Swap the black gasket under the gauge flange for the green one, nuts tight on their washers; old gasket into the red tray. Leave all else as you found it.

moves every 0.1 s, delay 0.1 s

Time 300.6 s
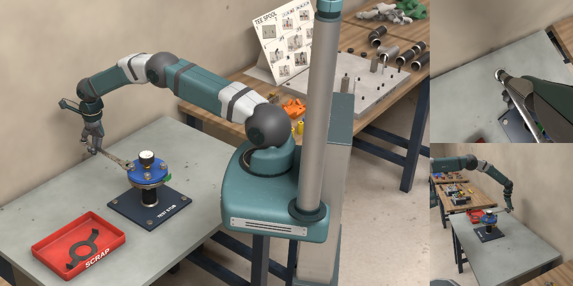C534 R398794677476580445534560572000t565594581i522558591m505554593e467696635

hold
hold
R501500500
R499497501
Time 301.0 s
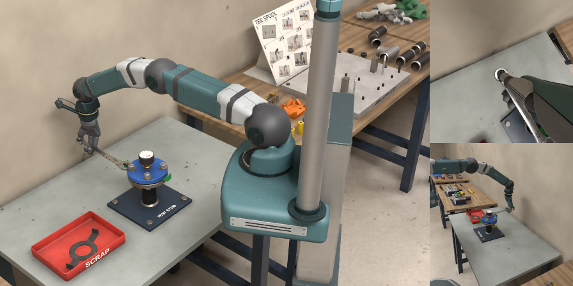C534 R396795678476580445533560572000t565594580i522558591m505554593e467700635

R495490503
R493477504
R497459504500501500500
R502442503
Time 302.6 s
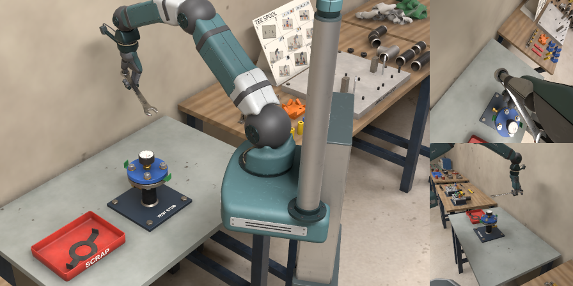C534 R429745698453580463563560549000t566594580i522558591m505555593e491657636

R510571503500505499500
R505571501
R503567500500502500500
R502558500
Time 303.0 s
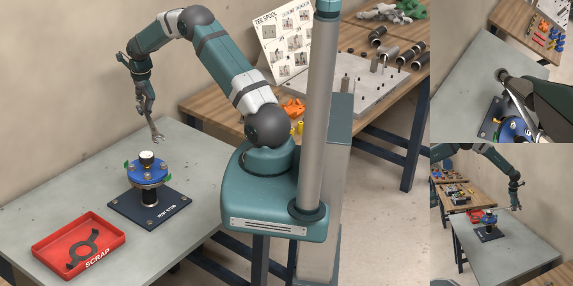C534 R435772701450580467568560542000t566594580i522558591m505555593e489666643

R502544500
R501527500
R501512499
hold
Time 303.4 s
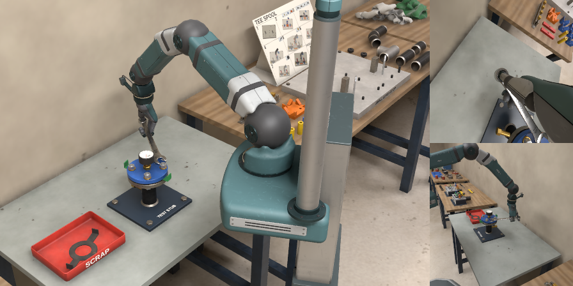C534 R436791701450580467568560542000t566594580i522558590m505554593e486677647

hold
hold
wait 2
R502495497501503500500
R505492493502506501500
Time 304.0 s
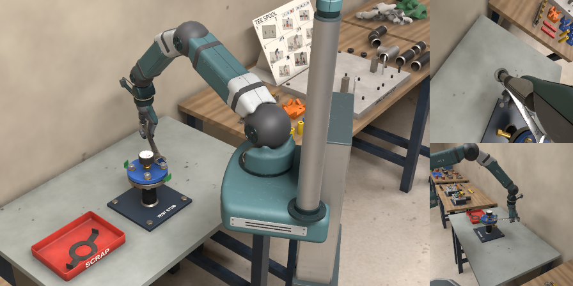C534 R436792701450580467568560542000t566594580i522558590m505554593e486678647

R507493490
R508497489
R507500489
R507501488
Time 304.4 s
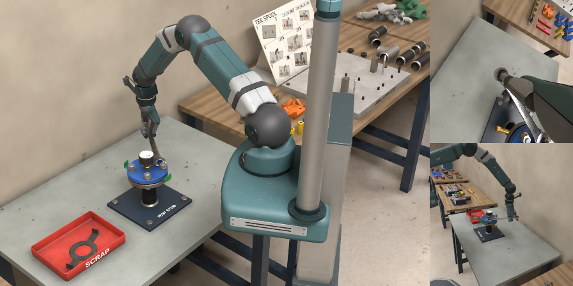C534 R438790699447580472569560539000t568593579i522558590m505554593e488672645

R506502488
R505502490499501499500
hold
Rm500500499
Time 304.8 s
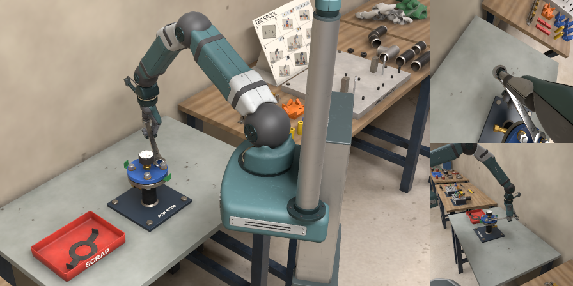C534 R439789697447580471569560540000t573592577i522557590m505554593e488670645

R503503493
R500503499
R496503505
R496501507
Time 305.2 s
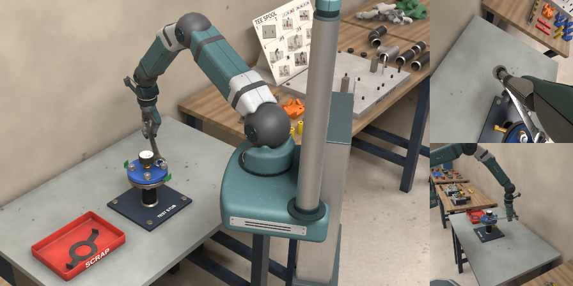C534 R439790698447580471569560540000t572593577i522557590m505554593e488671645

R497500506
R502500500
R505500493
R507499489
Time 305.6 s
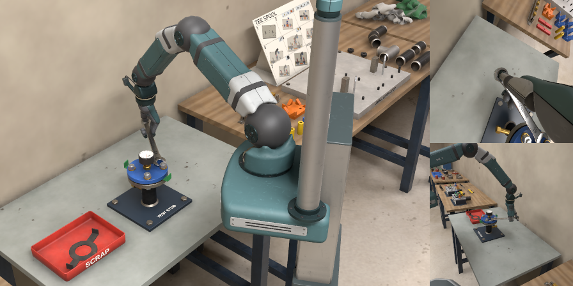C534 R438790699447580471570560539000t567594580i522557590m505554593e487674646

R507500488
R506502488
hold
R503502491
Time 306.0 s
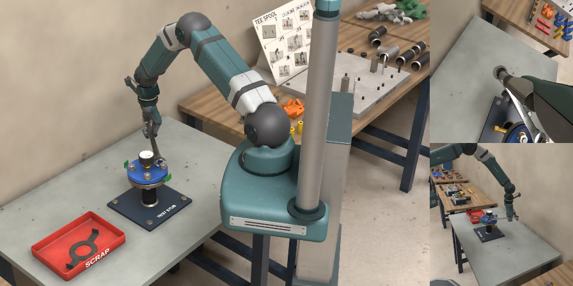C534 R439789698447580471569560540000t572593577i522557590m505554593e488671645

R503502491
R502502493
R499502499
R495501507
R492495511
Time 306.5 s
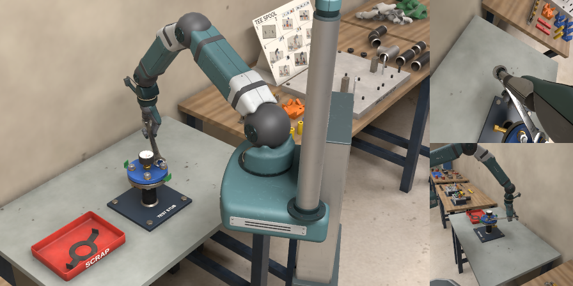C534 R439790698447580471569560539000t572593577i522557590m505554593e488671645

R492488513
R496490509
hold
hold
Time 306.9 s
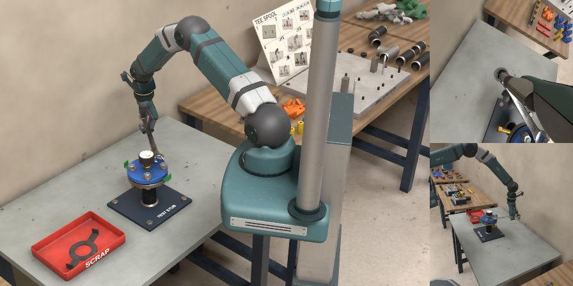C534 R436787702447580471570560539000t568593580i522557590m505554593e487674646

R500499500
hold
hold
hold
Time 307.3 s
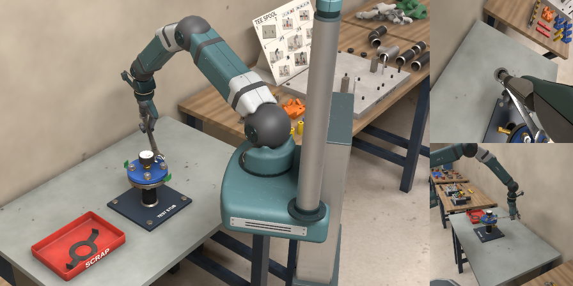C534 R436787702447580471570560539000t567594580i522557590m505554593e488674646

R500500500
R499501499i500499499
R496505498499498499500m500499498
R494508497499496499500i500499498
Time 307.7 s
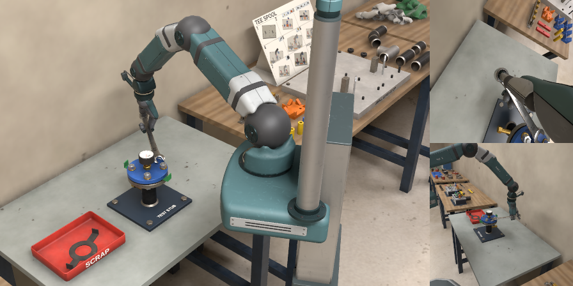C534 R436787702447580471570560539000t567594580i522557590m505554593e487674646

R495506498500496500500
R498502499i500499498m500499498
R500500499500500500500i500499498m500499498
Ri500499499m500499499
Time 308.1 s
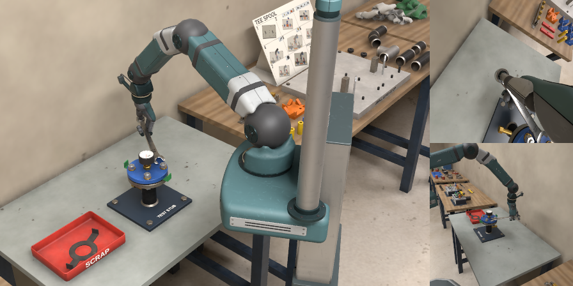C534 R434789701449580469568560542000t566594580i523557589m505554591e486676646

hold
hold
hold
hold
R500498500
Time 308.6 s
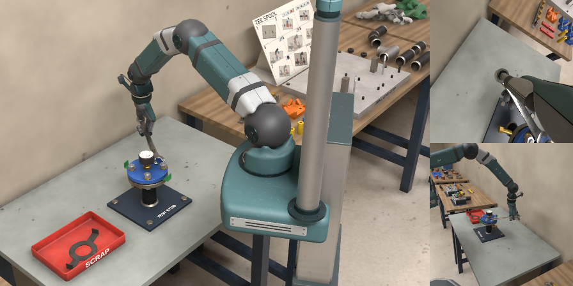C534 R434789701449580469568560541000t566594580i523557588m505553591e486676646

R501490497500498500500
R501480493500494500500
R501466485500486500500
R502459476500478500500
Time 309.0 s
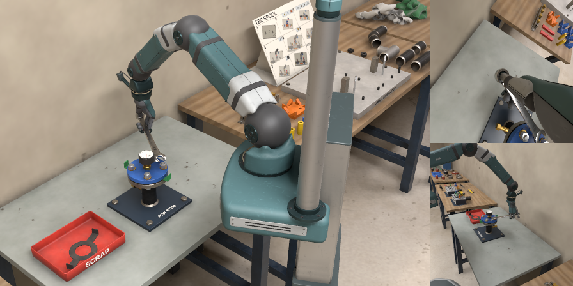C534 R435784699450580466566560545000t566594580i523557588m505553591e487673645

R502463466500469500500
R502474459499462499500
R501485456499459499500
R500493456500458499500
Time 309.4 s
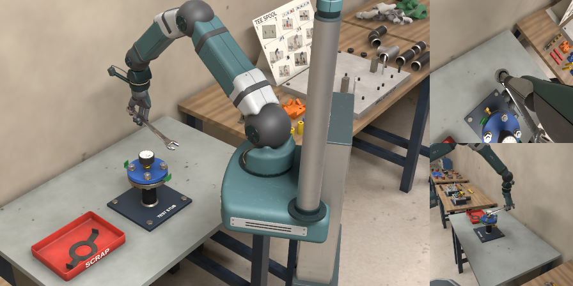C534 R436771684470580448539560570000t566594580i523557588m505553591e489659637

R500498456500458500500
R501499455500458499500
R500499455500458499500
R500499455500458499500
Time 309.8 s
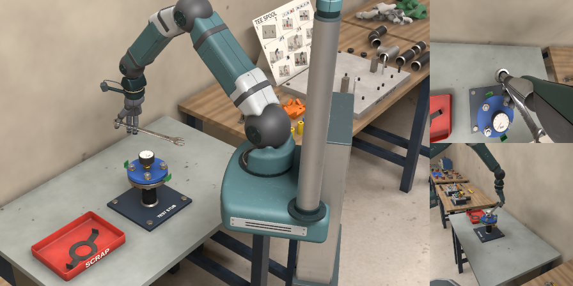C534 R437770665504580440493560580000t566594580i523557588m505553591e488652629

R500499455500457499500
R501498455500457500500
R501499454500457500500
R501499454500457500500
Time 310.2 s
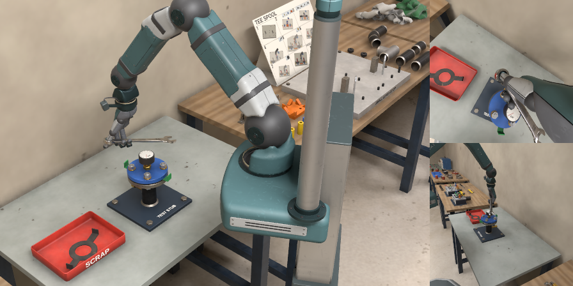C534 R439770647538580454449559562000t566594580i523557588m505553591e486648620

R501499454500456500500
R502499455500456500500
R502501455500456500500
R503505455500456500500
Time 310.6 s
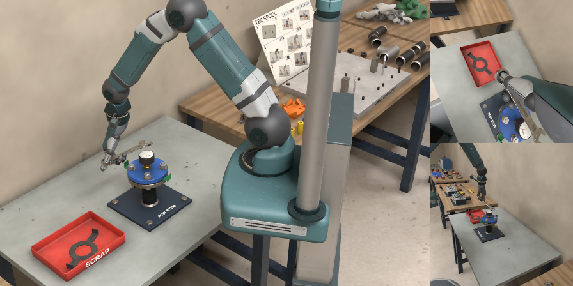C534 R440770630557581485422559521000t566594580i523557588m505553591e485644610

R503514455500456500500
R504526457500457500500
R503544464500464500500
R502557474500474500500
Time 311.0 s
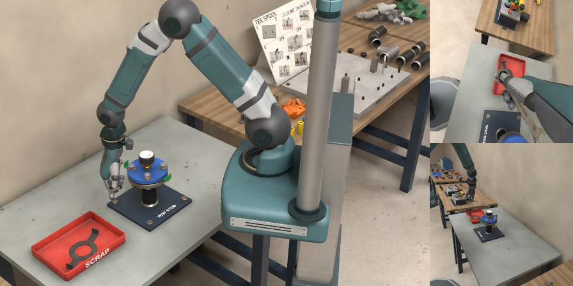C534 R441777613556580521425560472000t566594580i523557588m505553591e481644600

R501561483500483500500
R501557488500488501500
R501544492500492501500
R501530494500495501500
